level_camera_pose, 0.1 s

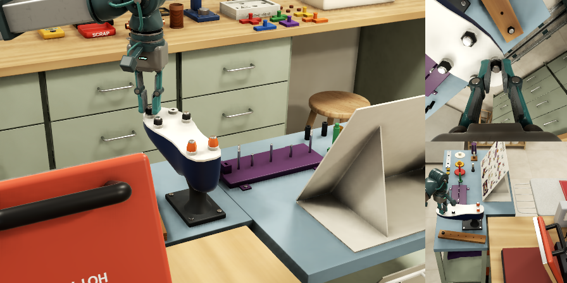R -125 496 1183, 0 100 0, -96 0 26, 15. Base. Camera 667, 0 44 90, 100 -1 0
R469624546500600500404500526015 B500500500

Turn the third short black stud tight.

R469624546500600500441500581000
